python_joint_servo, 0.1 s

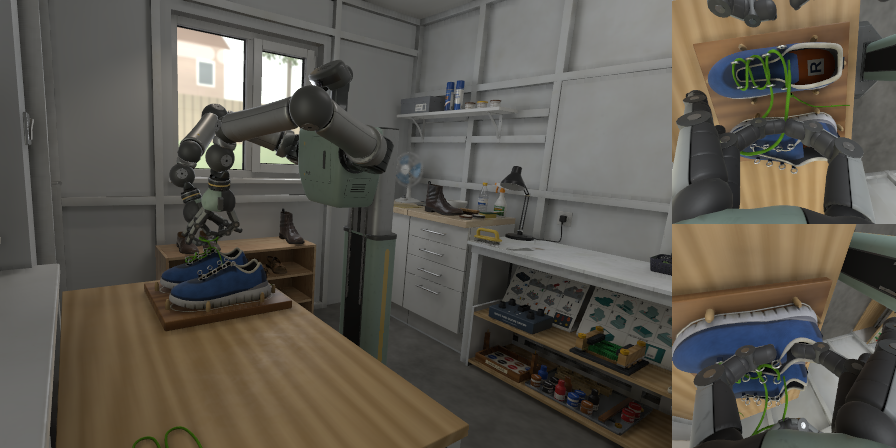R joints 112 20 -128 96 -45 39 -13, 484 -47 917, -32 28 -91, -95 -10 30, 15, tips 0 -17 129, 23 103 129, 0 16 131, -23 95 135. L joints 109 31 -108 108 -67 17 158, 498 78 966, -3 -20 -98, -98 18 -1, 0, tips 0 8 130, 23 -89 140, 0 -4 132, -23 -80 145. Torso joints 713. Base. Camera 821 1224 1216, -53 -83 -17, -85 53 5
right.servo_j([1.951, 0.349, -2.232, 1.671, -0.781, 0.687, -0.229])
right.gripper.move(0.015)
right.move_thumb(0.000, -0.017, 0.129)
right.move_index(0.023, 0.103, 0.129)
right.move_middle(0.000, 0.016, 0.131)
right.move_ring(-0.023, 0.095, 0.135)
left.servo_j([1.901, 0.543, -1.877, 1.880, -1.161, 0.301, 2.760])
left.gripper.move(0.000)
left.move_thumb(0.000, 0.008, 0.130)
left.move_index(0.023, -0.089, 0.140)
left.move_middle(0.000, -0.004, 0.132)
left.move_ring(-0.023, -0.080, 0.145)
torso.move(0.713)
base.move(0.000, 0.000, 0.000)

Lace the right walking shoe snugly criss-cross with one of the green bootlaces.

right.servo_j([1.951, 0.348, -2.232, 1.670, -0.781, 0.687, -0.229])
right.move_thumb(0.000, -0.018, 0.129)
right.move_ring(-0.023, 0.100, 0.132)
left.servo_j([1.888, 0.570, -1.873, 1.883, -1.141, 0.304, 2.743])
left.move_thumb(0.000, -0.002, 0.123)
left.move_middle(0.000, 0.012, 0.120)
